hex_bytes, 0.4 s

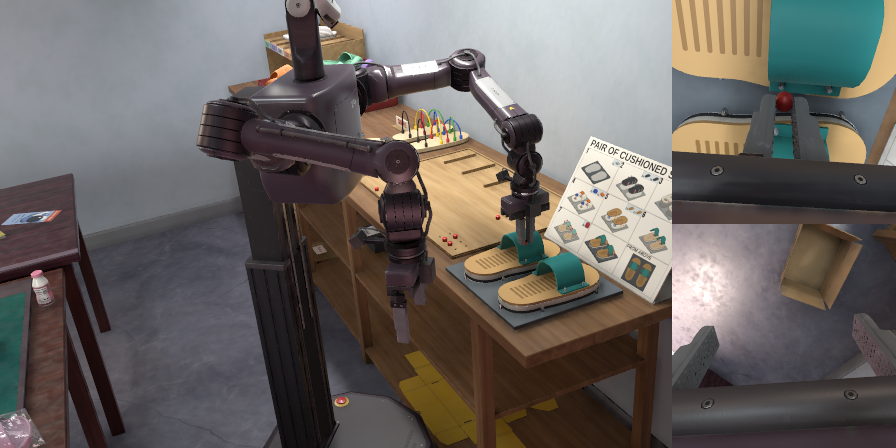R 48 688 1063, 0 100 0, 33 0 94, 110. L 373 844 1602, 0 100 1, 94 0 35, 13. Base. Camera 953, -5 42 91, 99 13 0

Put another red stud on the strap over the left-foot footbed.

80180B7FB8008008000007C87EF97F800800800ED6800800800
